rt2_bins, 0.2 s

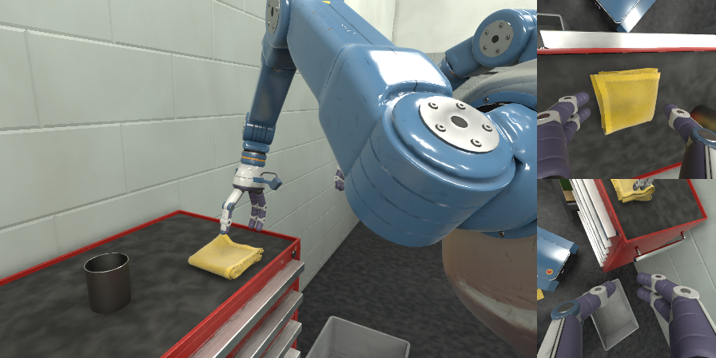R 669 -40 142, 10 52 -85, 86 38 33, 28, tips 0 -23 146, 12 22 146, -12 22 147. L 594 278 92, -13 21 -97, -63 74 24, 101, tips 0 59 146, 12 -59 147, -12 -59 147. Camera -124 415 389, 93 -26 -24, -27 -96 1

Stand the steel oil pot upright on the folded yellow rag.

0 128 128 128 128 128 128 198 128 128 128 128 128 128 128 128 128 129 122 112 138 143 129 50 128 128 128 128 128 128 128 128 128
